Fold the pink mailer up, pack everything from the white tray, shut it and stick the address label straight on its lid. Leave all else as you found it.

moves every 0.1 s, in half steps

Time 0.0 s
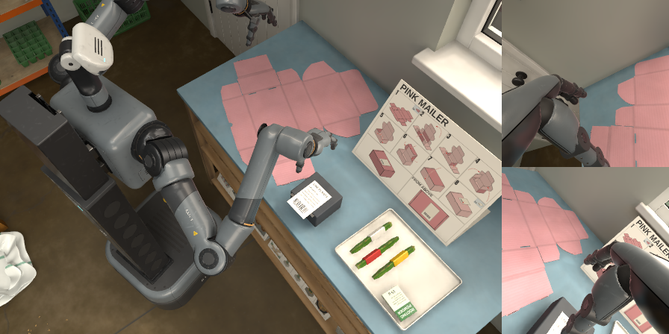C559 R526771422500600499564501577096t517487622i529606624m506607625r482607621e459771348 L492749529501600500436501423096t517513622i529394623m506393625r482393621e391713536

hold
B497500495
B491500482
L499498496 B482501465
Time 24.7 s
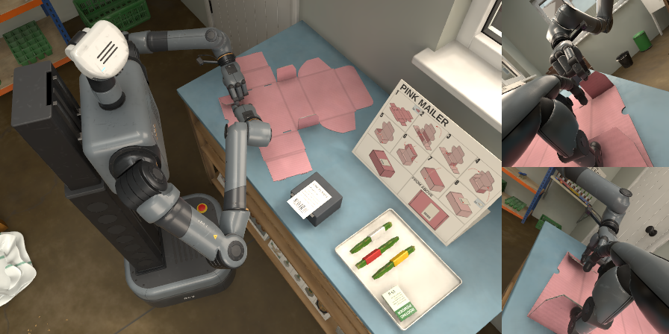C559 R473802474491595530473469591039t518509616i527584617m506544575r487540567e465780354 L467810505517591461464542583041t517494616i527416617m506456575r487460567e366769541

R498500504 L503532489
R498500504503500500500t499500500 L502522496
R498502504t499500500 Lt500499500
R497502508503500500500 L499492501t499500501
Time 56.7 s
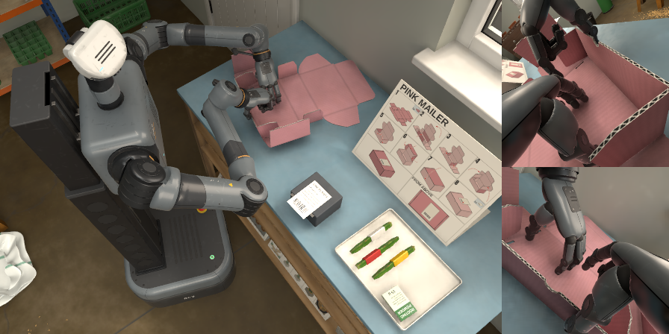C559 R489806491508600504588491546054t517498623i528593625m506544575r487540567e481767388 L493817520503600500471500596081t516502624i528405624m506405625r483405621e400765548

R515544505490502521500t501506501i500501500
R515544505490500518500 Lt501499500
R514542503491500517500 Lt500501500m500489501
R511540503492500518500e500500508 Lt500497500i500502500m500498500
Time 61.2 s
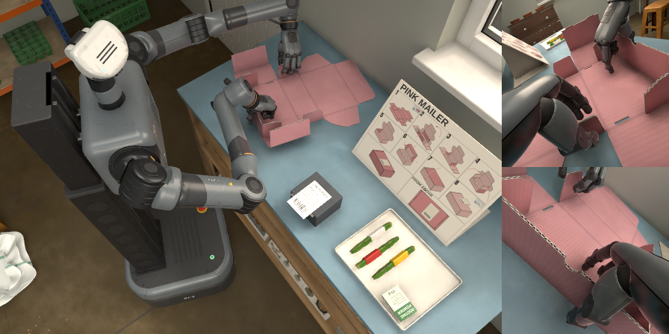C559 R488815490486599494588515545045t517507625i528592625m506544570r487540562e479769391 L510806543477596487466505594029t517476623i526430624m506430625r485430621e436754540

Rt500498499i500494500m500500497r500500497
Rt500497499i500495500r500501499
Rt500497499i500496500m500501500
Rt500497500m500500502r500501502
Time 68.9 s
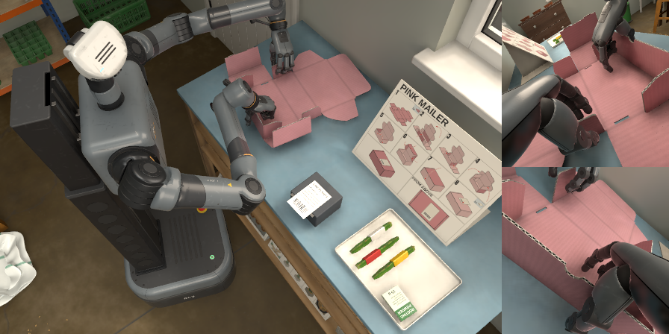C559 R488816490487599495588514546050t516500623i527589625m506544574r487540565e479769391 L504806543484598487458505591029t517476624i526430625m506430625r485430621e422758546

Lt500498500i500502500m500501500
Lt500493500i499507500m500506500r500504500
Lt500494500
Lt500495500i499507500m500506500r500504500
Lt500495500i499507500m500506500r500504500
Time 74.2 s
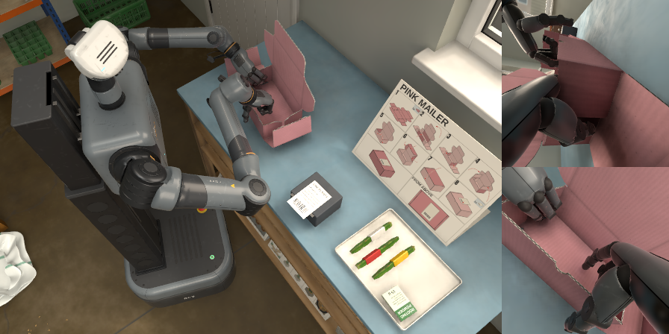C559 R486805487488599492583514553053t516499624i528594625m506544574r487540566e482766388 L487815535560579509468514594000t517462623i524448625m506447624r487446620e366765543

hold
hold
hold
R499500501
Lr500503498
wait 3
Rt500498500i500502500m500500505r500500502 Lr500502499
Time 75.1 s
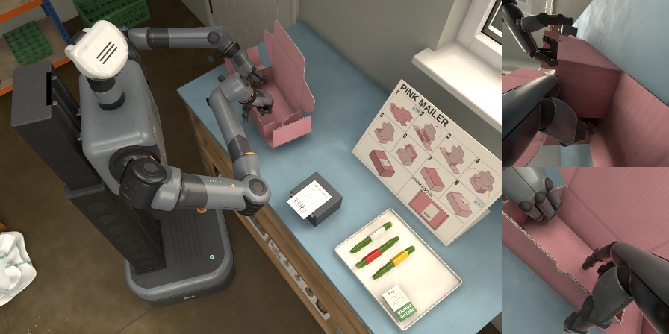C559 R486805487488599492583515553054t517499624i528594625m506544575r487540566e482766388 L487815535560579509468514594000t517462623i524448625m506447624r487446620e366765543

Rt500495500i501507500m500505523r500499516
Rt500491499i501510499m500529543r500514541
Rt500491499i501506500m500552544r497544552
Ri501505499m500558527r495559538
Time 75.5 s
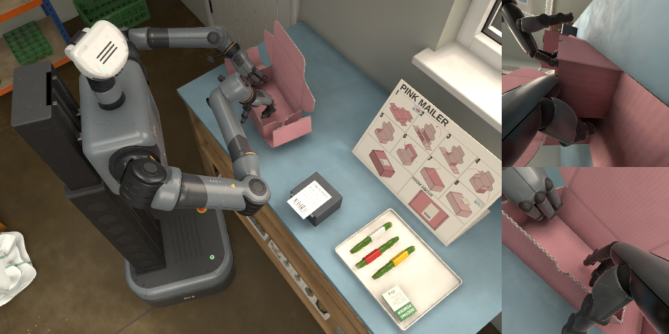C559 R486805487488599492583515553086t517489622i529604624m506579623r486563616e482766388 L487815535560579509468514594000t517462623i524448625m506446624r487445620e366765543

Rt500497499i500503499m500534507r495553515
Rm500518499
Rr499514498
hold
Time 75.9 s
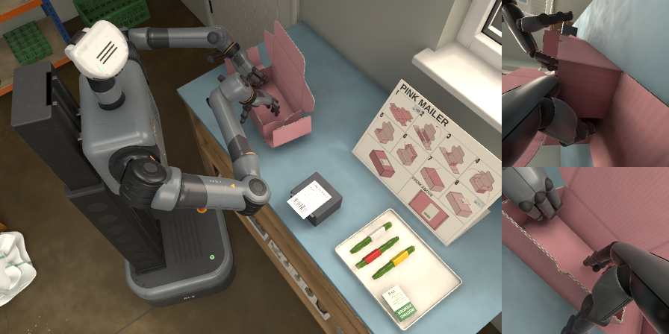C559 R486805487488599492583515553096t517487622i529603625m506605624r482604622e482766388 L487815535560579509468514594000t517462623i524448625m506446624r487445620e366765543

hold
R506452492499488501500t500511502i500496500m500493500r500495500
R513404482497474506500t500517502i499491500m500487500r501488500
R521398469497460506500t500516501i499490500m500487500r501488500
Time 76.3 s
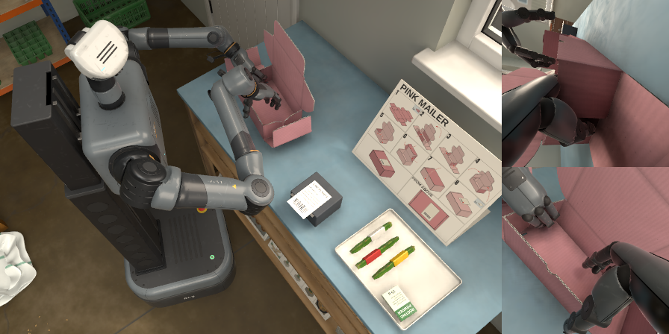C559 R487795485487599490578517561086t517496624i528598626m506600624r483601621e485762386 L486815535560579509468514594000t517462623i524448625m506446624r487445620e366765543

R525416462497450503500t500511500m500488500r501489500
R528438460499446501500t500510500i499493499m500488500r501488500
R528454460500444500500i499490499m500488500r501488500
R531464457501442499500t500507500i499490500m500495500r501490500
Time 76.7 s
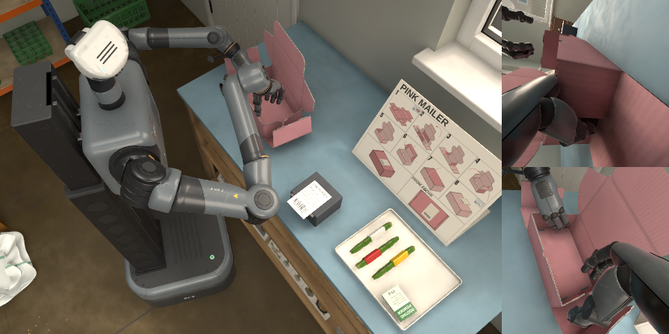C559 R493779475493598484542517589057t517511624i527584625m506583624r484584621e488754376 L487815535560579509468514594000t517462623i524448625m506446624r487445620e366765543

R535470453503444500500i500495500m500495500r500495500
R540480449507446499500t500501500m500499500r500497500
R547488445513446499500t501511499i500494500m500496500
R553500439517446498500t500501500i500498500m500499500
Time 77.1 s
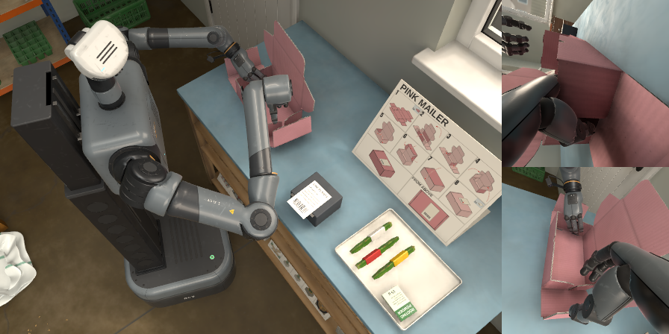C559 R501775465499599488507512599050t517515624i527581625m506581624r484581621e488752363 L486815535560579509468514594000t517462623i524448625m506446624r487445620e366765543

R558508437520448498500t500510499i499493500m500496500
R560516435526450498500t499495500i500502500m500501500
R560524438530452499500m500501500
R554546449537462501500
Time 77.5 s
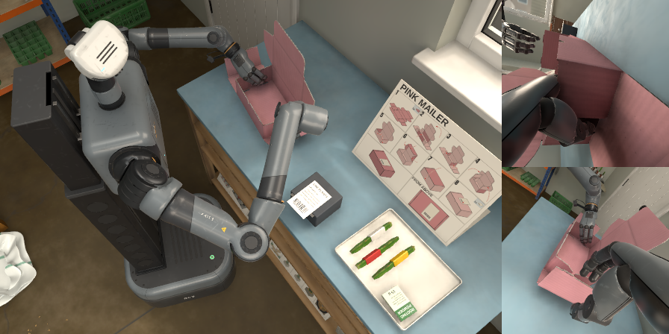C559 R515779450501599512466489593048t517515623i526579625m506580624r484580621e482755351 L487815535560579509468514594000t517462623i524448625m506446624r487445620e366766543

R546568464545474504500t500497500 Lr500501500
R537586478551484507500
R529590487549490508500
R514560495530496505500
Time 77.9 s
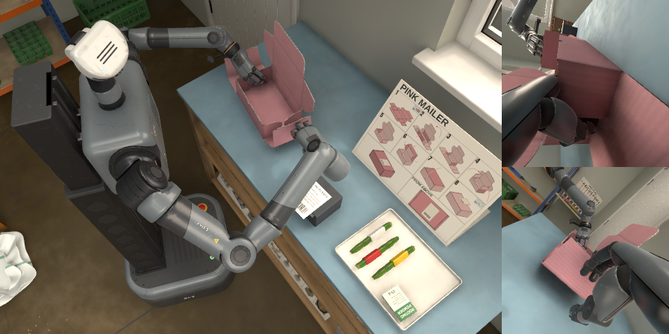C559 R522796447492588546458455579050t517514623i527580625m506580624r484580621e473769350 L487815535560579509468514594000t517462623i524448625m506446624r487445620e366766543

hold
hold
hold
R501500501500500500500
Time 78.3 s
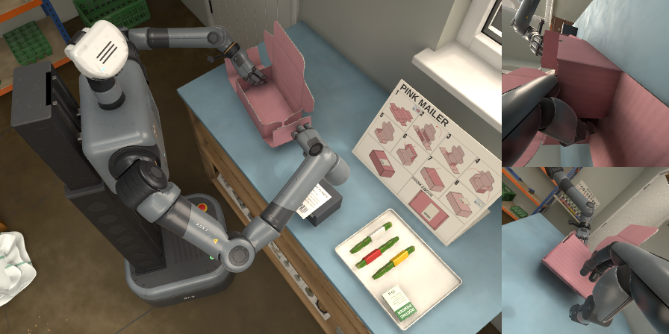C559 R522797447492588547457454578050t517514623i527580625m506580624r484580621e472771350 L487815535560580509468514594000t517462623i524448625m506446625r487445620e366766543

R498502510501500501500
R485502536506498503500
R474502557510498505500
R476500556514498506500
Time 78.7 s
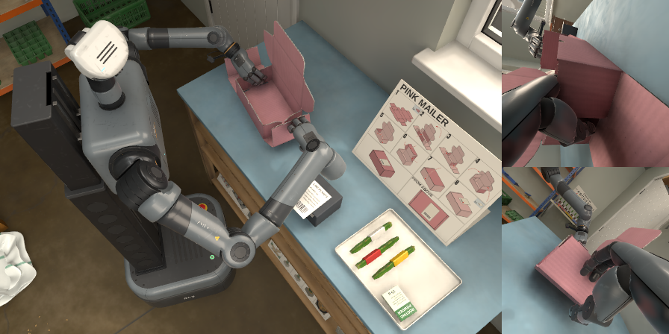C559 R518797455489585552458449575050t517514623i527580625m506580624r484580621e472773354 L487815535560580509468514594000t517462623i524448625m506446625r487445620e366766543

R479496550514498506500
R476492556e504508524
R468492566504500502500e505504526
R458502575507500504500e499514534
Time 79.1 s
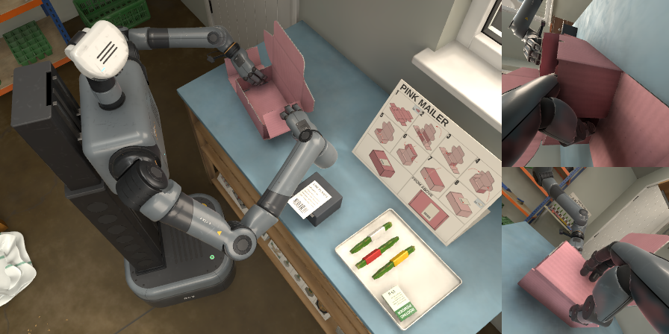C559 R512796469487581557459443571050t517514623i527580625m506580624r484580621e472775360 L487815535560580509468514594000t517462623i524448625m506446625r487445620e366765543

R455512575508498503500
R469508557500500500500
R483504538490502495500
R491512522480504491500
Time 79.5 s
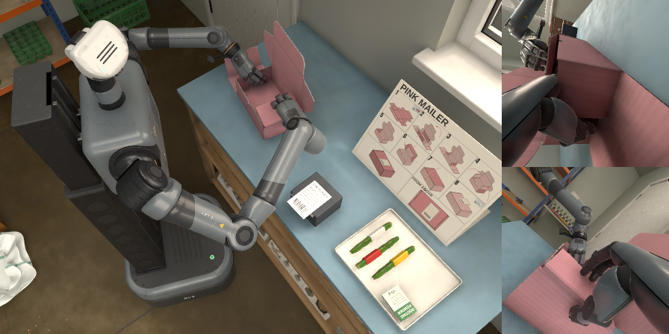C559 R506798480488583555459446573051t517513623i527580625m506580624r484580621e473777366 L487815535560580509468514594000t517462623i524448625m506446625r487445620e366765543

R494522517473504487500
R494528514469504485500
R497526511472504485500
R500514506485504493500t501501500
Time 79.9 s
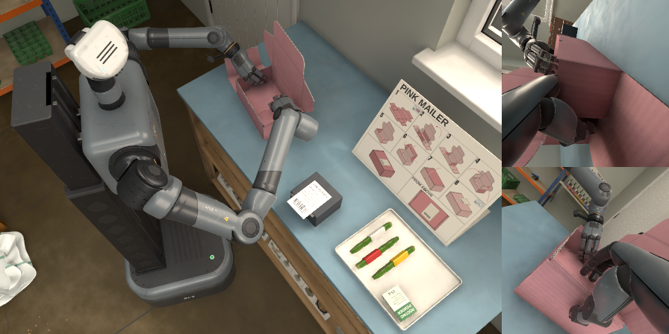C559 R505803481498593537456466583051t517513623i527580625m506580624r484580621e477773368 L486815535560580509468514594000t517462623i524448625m506446625r487445620e366765543

R500504503
hold
hold
hold
R500508500498500486500m500496500r500495500
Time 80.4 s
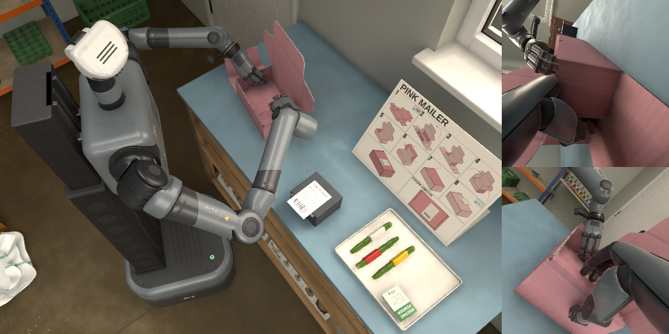C559 R505803481499593536457467584051t517513623i527580625m506580624r484580621e477772368 L487815535560580509468514594000t517462623i524448625m506446625r487445620e366765543

R500514500495502472500m500495500
R500516500495504469500m500495500r500495500
R501514499498504469500t499500500m500495500r500495500
R503514497502504468500t499501500m500501500r500497500
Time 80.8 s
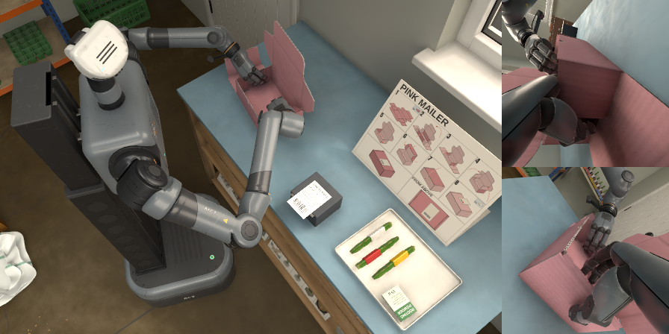C559 R506806481522591534452479585049t517514623i527581625m506576625r485573621e476773365 L486815535560579509468514594000t517462623i524448625m506446625r487445620e366765543

R506516495505504468500t500507500i500495500m500498500
R509516495505504470500
R509514497505504473500
R511510495503502483500t500505499i499493499m500498499r500498500
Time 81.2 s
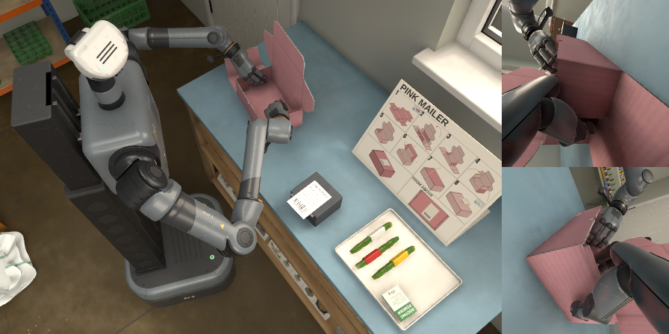C559 R507808481540584537451485586041t517520623i527580625m506574625r485573621e472776361 L486815535560580509468514594000t517462623i524448625m506446625r487445620e366766543

R513508493t500504499i499494499m500497499r500497500
R511508495i499494500m500497500
R507506496t500504500i500494500m500497500r500498500
R504512496t500504500i499494500m500497500r500498500
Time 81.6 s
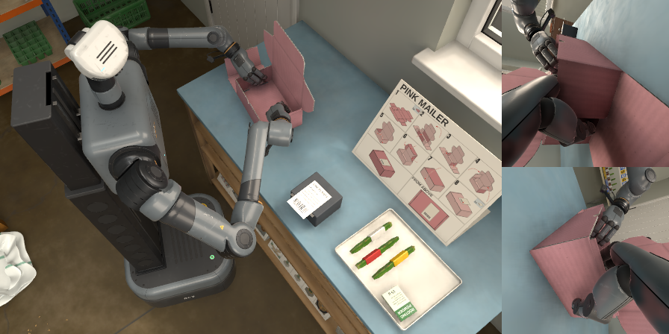C559 R509809480542583538451486586034t517524623i526577625m506572624r485570621e472776360 L486815535560580509468514594000t517462623i524448625m506446625r487445620e366766543

R504520496t500506499i499492499m500496499r500498500
R504524496t500506499i499492499m500496500r500497500
R504526496t500507499i499491499m500495500r500497500
R503528494
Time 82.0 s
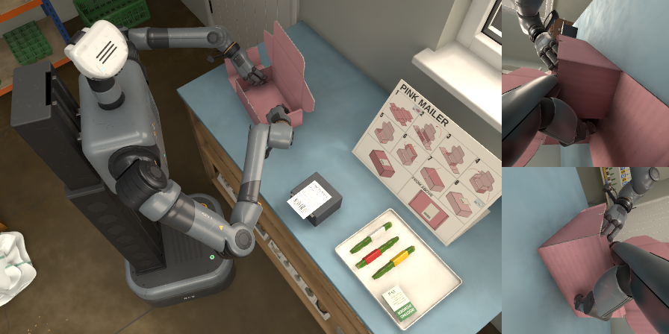C559 R509812480542582538450486586023t517531622i526572624m506569624r486566621e471777360 L486815535560579509468514594000t517462623i524448625m506446625r487445620e366765543

R504528493t501506499i499491499m500494499r500497500
R504526493497502500500t501507498i499491498m500494498r500497500
R504530493494502500500t501508498i499491498m500494499r500497500
R504534496493502498500t501509498i499491498m500494499r500497500
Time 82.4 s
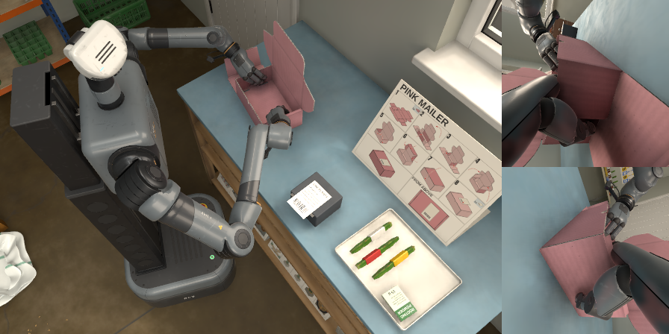C559 R509813480543583536452487587016t516534621i525566624m506565624r486564621e470778360 L486815535560579509468514594000t517462623i524448625m506446625r487445620e366766543

R504536496492504497500t502510497
R504540496493504496500t502511497i499492499m500495499r500498500
R504540496t503512497i499493499m500495499r500498500
R504540496t503513496i500494499m500495499r500498500
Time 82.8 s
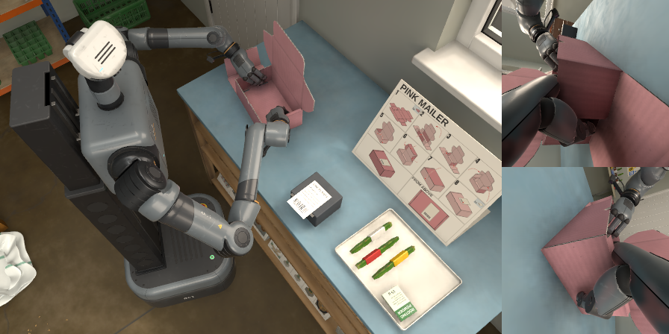C559 R509814479545584531455491589007t516536621i525559623m506560623r486561621e470778362 L486815535560579509468514594000t517462623i524448625m506446625r487445620e366766543

R504540496499498499500t503515495i500494498m500495499r500497500
Rt504516495i500494498r500497500
Rt504517494i500494498m500496499
Rt504518494i499493498m500495499r500498500
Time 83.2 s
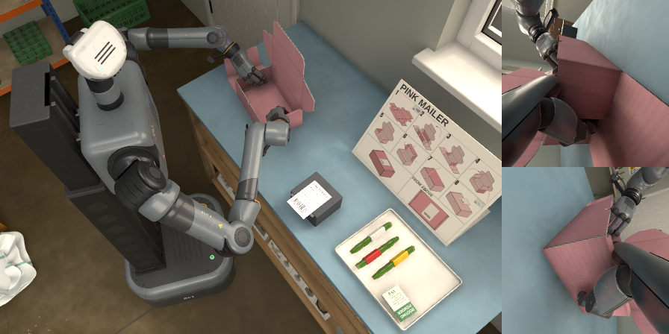C559 R509814479545584530455492589004t515537621i524557622m506558623r486559622e470778362 L486815535560579509468514594000t517462623i524448625m506446625r487445620e366766543

R503538497502498496500r500495498 Lt506486495i499512495m500502499
R503540497t504513496i500496499m500497499r500496498 Lt506489496i499511496m500501499
R504544499500498497500t504509497i500498499m500498499 Lt505490497i499510496m500501500
R504546499t503507498i500499500m500499499r500498499 Lt505491497i499509496
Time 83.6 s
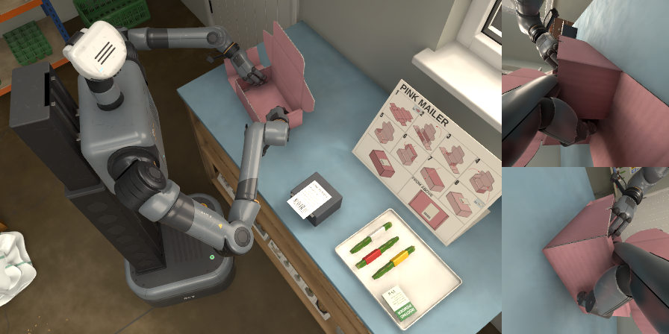C559 R509815479545584529455493589005t515536621i524557623m506557623r486558621e470779362 L486815535560579509468514594000t518462623i524448625m506446625r487445620e366766543

Rt503506499i500501500m500499500 Lt504492498i499509497r500501500
R504544496t503505499 Li499508497m500500499
Rt503505499i500502500m500500501r500499500 L504512499t503492498
R504544496500500494500 L507512490
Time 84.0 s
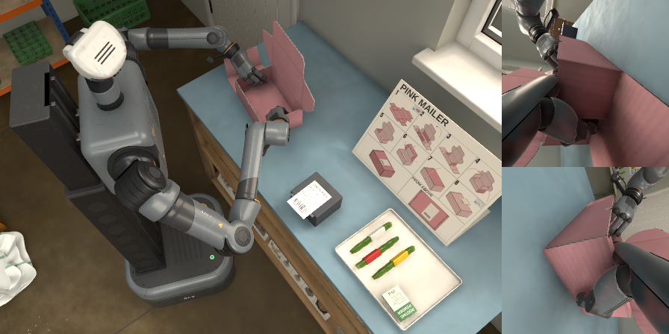C559 R509815479544585530455492589007t515534622i525558623m506558624r486557621e470778363 L486815534560579509468514594000t518463624i524448625m506446624r487445621e366766543

Rt502505499i500501501 L510512485t502492498i499507497m500502499
Rt502504499m500500499 L507510490t501493498
hold
Rt502506499i500499500m500499499
hold
R506530497503498494500t502504499i500501500m500500501r500500499 Lt501495498i500505498
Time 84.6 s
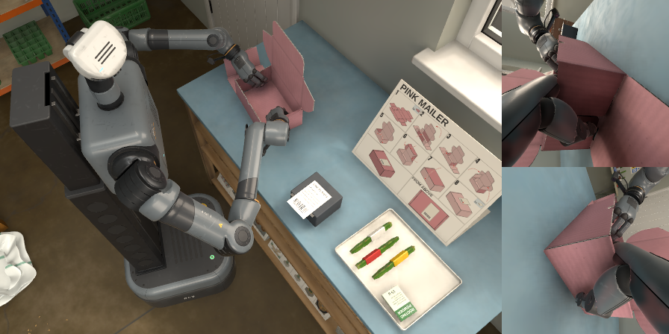C559 R509815479544585529455493589008t516534622i525559624m506558623r486558621e470779363 L487815533560580509468514594000t518463624i524448625m506447624r487446620e366766544

R507506496503496494500t501492502i501511502m500511503r499511502 L503502500t500499500i500501500
R507486496503494497500t501475502i503527502m500527502r498525502 L503498500t500501500i500499500m500499500r500499500
R506480500498498504500t501466501i503532501m500530501r497530501 L503494503t500502500i500499500m500498500r500498500
R501480504488502511500t500472499i502525499 L498484504498500504500t500502500i500498500m500497500r500497500
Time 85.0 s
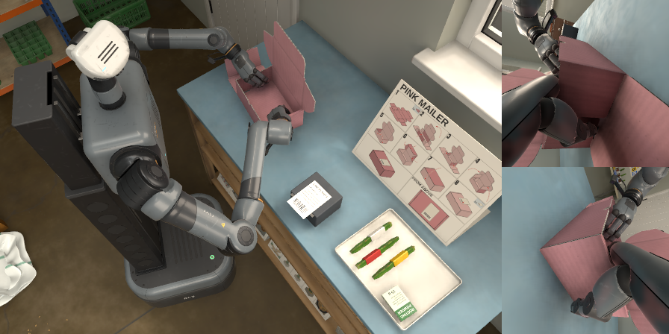C559 R510813479542586529454493588050t517514625i527582626m506580626r485579623e472777362 L487814533559580508468514594002t518465624i524446625m506446624r487445620e366766544

R496488507478504518500t500484499m500515499r499513499 L493458504491500517500t500502500i500497500m500497500r500497500
R496496507473504520500r499509498 L491436508486498529500t500506500i501491500m500493501r499493500
R496498507470504520500m500505499 L488430514485498534500t499511500i501484500m500488501r499490500
R497498506470504520500 L484430521485498534500t499511500m500487501r499489500e527452529
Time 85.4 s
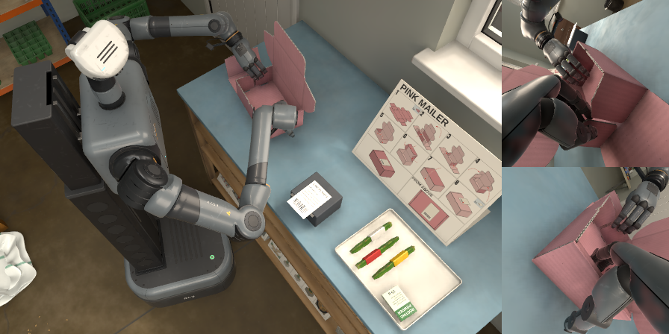C559 R509812479531594513456502590079t517499624i528594625m506594625r483593621e479771371 L485804534547588503465515592011t518468624i525441625m506441624r486440620e370758549

R494498505471504522500r500501500 L478432535486500535500i501491499m500490500r499491501e529450528
R494498505471506522500 L472442552488500534500e526456522
R497500506470506520500 L463468574488500531500e522468515
R497500506474504516500 L456492591488500528500r500499500e521480510
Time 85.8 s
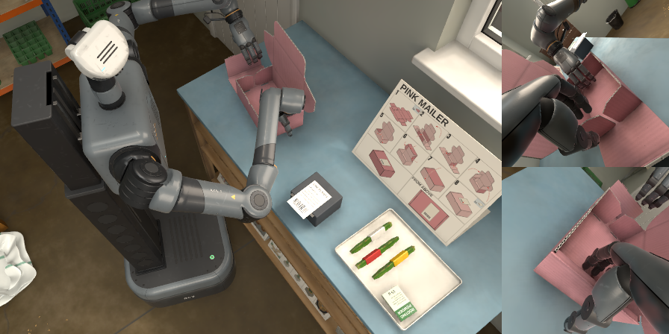C559 R507812480514598487458518589080t517498624i528594625m506595625r483595621e483765383 L478791545521598493460515590032t517478624i526429624m506429624r485429621e375749554

R497500506487502510500 L455504598489500527500e522484509
R497502503496500504500 L460516582492500524500e524488508
R499502501 L481538538
R499504501 L500556500
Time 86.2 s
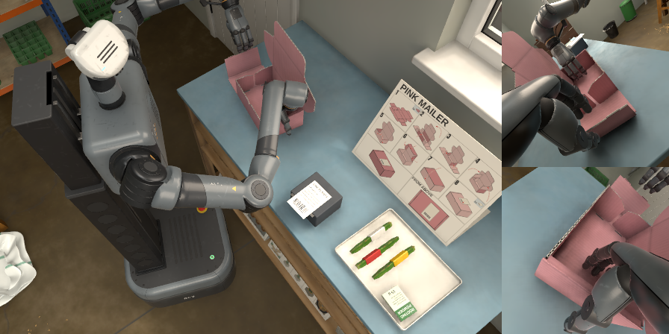C559 R506812481509598480458522588080t517498624i528594625m506595625r483595621e484763387 L469795560506599487458514589032t517478624i526429624m506429624r485429621e379747555

L505558487
R499506501 L505544490
R499512501 L502522496
R500518500 L500506497
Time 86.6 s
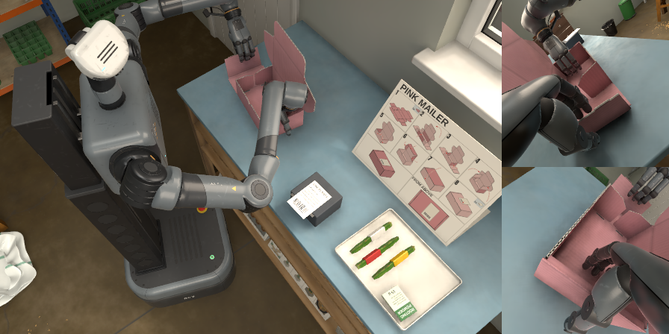C559 R506813481509598480458522588080t517498624i528594625m506595625r483595621e484763388 L470804558506599487458514590032t517478624i526429624m506429624r485429621e380752554

R500520500
R500518500 L500500500
R501518499
R501518499i500501500m500502500
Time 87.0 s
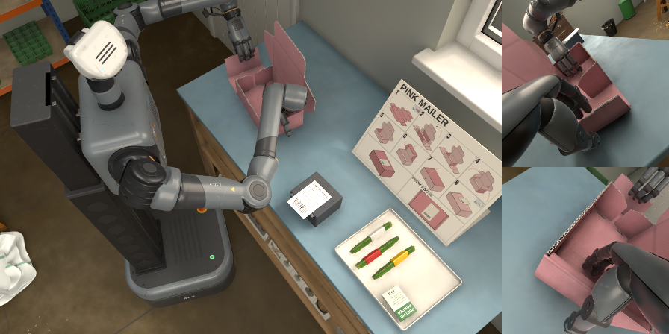C559 R506815481509598482458520588079t517498624i528594625m506593624r483595621e483764388 L470803558506599488458514590032t517478624i526429624m506429624r485429621e380752554

L501504501499500501500
Ri500502500m500503500 L501502501
hold
Rm500504501
hold
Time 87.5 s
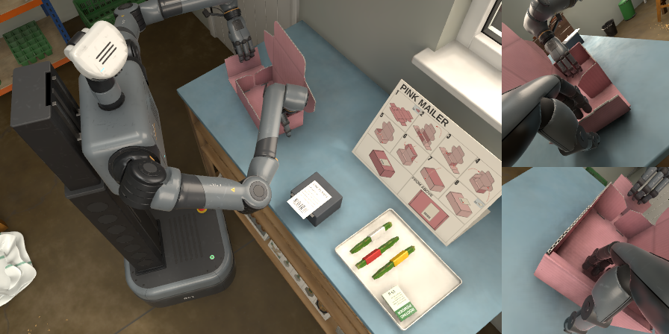C559 R506815481509598482458520588079t517498624i528594625m506594624r483595621e483764388 L470803558506599487458514589032t517478624i526429624m506429624r485429621e380752554

Ri500503501m500504501
Rt500501499i500503500 L501500501
Rm500505500
Rm500505500
Ri500504499
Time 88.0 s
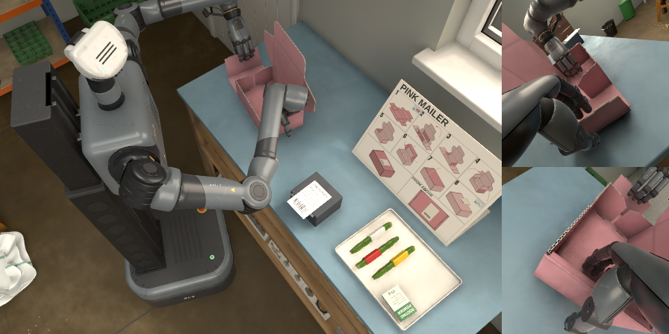C559 R506815481508598483458519588078t517499623i528594625m506594624r483595621e483764388 L470803558506599487458514589032t517478624i526429624m506429624r485429621e380752554

Rt500499501 Lt500498499m500501500r500501500
Lt500494499i500504500m500505500r500505500
Rm500506501 Lt500494500
Lt500496500i500504500m500505500r500505500
Rt500501500 Lt500497500i500504500m500505500r500505500
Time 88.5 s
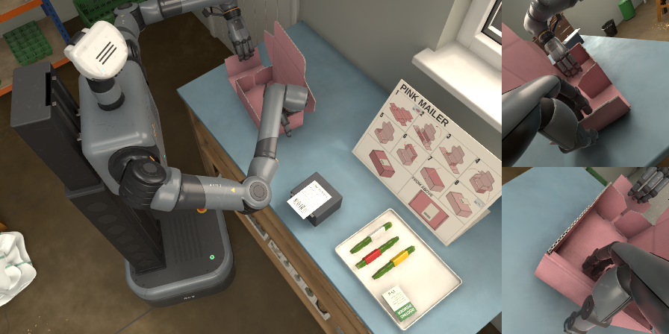C559 R506815481509598483457519588080t517498624i528594625m506594624r483595621e483764387 L470803558506599487458514589022t517472623i525433624m506434624r486434621e380752554

Ri500504500 Lt500497500i500504500m500505500r500505500
Rm500507501 Lt500497500i500504500m500505500r500505500
Lt500497500i500504500m500505500r500505500
Ri500505499m500507500 Lt500496500i500504500m500505500r500505500
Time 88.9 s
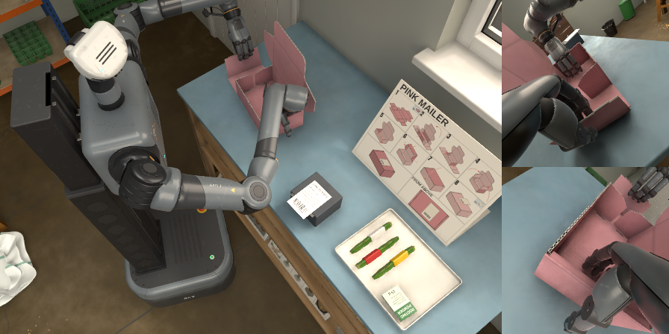C559 R506815481509598483458519588079t517499624i528594625m506594625r483595621e483764387 L470803558506599487458514589014t517469623i525437624m506440624r486440621e380752554

Li500504500m500505500r500505500
Lt500496500i500504500m500505500r500505500
Rm500507500 Lt500496500i500504500m500505500r500505500
Lt500496500i500504500m500505500r500504500
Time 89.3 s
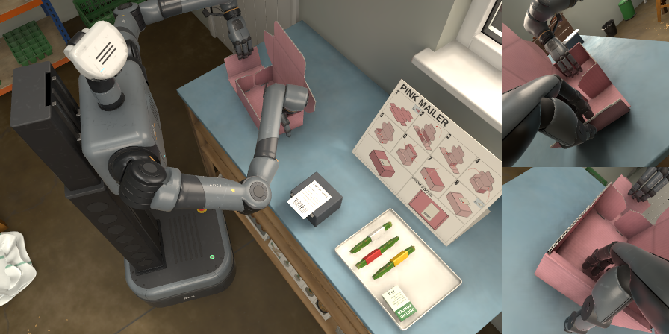C559 R506815481509598483458519588080t517499624i528594625m506595624r483595621e483764387 L470803558506599487458514589004t517465623i524443625m506446625r487446621e380752554

Rm500507500 Lt500496500i500505500
Ri500505499 Lt500501500i500505500m500500499
Lt500498499i500501500m500502499r500503500
Ri500505498m500507500 Lt501488496i500504498m500504498r500504500
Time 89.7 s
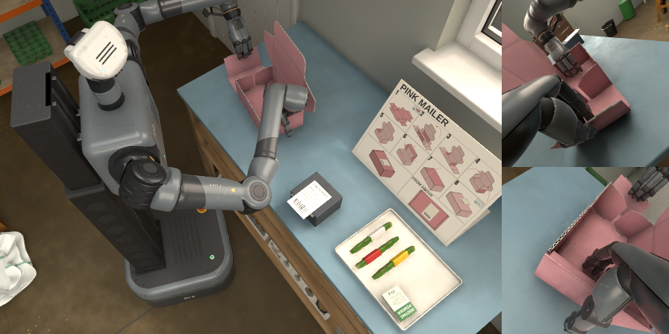C559 R506815481509598483458519588080t517499624i528595625m506595624r483595621e483764387 L470803558506599487458514590002t517465624i524447625m506447625r487448622e380752554

Lt502479493i499508496m500507498
Lt503475490i499510495m500508496r500505498
Rm500508501 L506496500t503477491r501507497
Ri500501500 L511488495t503477491m500508496
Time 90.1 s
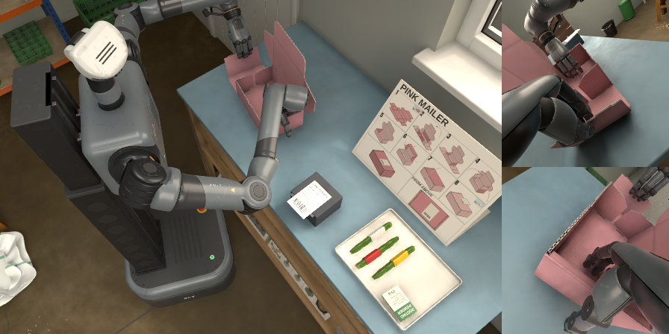C559 R506815481509598483458520588081t517498624i528598623m506594624r483595621e483764387 L470803558506599487458514590000t517463623i524448623m506448625r487449622e380751554

L513476490503500503500
Ri500499501 L513468485506500503500
Rm500509501 L516462476510498505500
Ri500498501 L519456468514498506500
